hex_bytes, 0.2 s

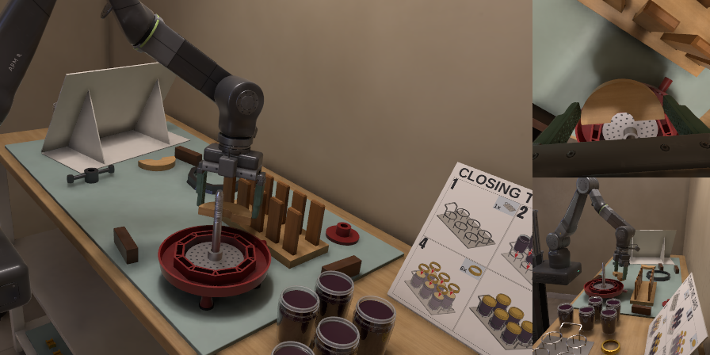R -30 475 911, -2 100 -8, 97 0 -24, 107. Base. Camera 600, 4 40 91, 99 -10 0

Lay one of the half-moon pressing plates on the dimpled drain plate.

6F598D82A86B7A2BB11CE800800800
